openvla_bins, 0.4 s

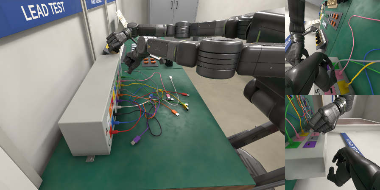R -191 -242 820, -78 62 4, 12 21 -97, 6, tips 17 31 106, 18 62 108, 6 43 74, -10 40 66, -21 39 59. L -76 -120 789, -55 70 45, 4 56 -83, 3, tips 17 -35 106, 18 -62 108, 7 -45 63, -10 -43 56, -22 -42 51. Base. Camera 431, -2 -83 -56

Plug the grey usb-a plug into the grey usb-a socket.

128 128 128 128 128 128 16 128 128 128 128 128 128 128 128 128 128 128 128 128 128 128 120 126 128 139 132 131 0 128 128 128 128 128 128 128 128 128 128 128 128 128 128 128 128 128 128
